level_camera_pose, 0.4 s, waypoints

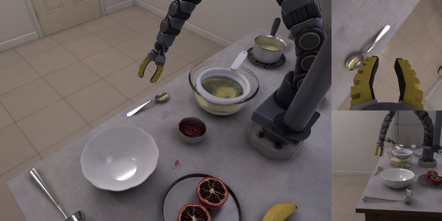R -51 504 664, -41 90 -17, -91 -38 16, 28. Camera 651, 1 71 70, 100 -2 0
R487626416459590483409462516028

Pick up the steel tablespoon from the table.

R487634416463590477422483560026
